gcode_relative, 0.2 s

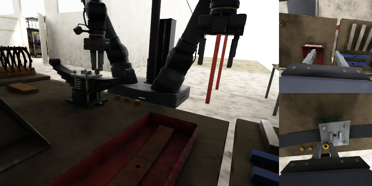R 390 -49 153, 1 0 -100, 0 -100 0, 27. L 392 415 222, 0 0 -100, -1 100 0, 66. Base. Camera 914 484 258, -82 -49 -28, -53 85 5

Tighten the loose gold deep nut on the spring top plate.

T1 G91 G1 X0.0 Y0.0 Z0.0 A0.0 B0.0 C21.9 S12.3
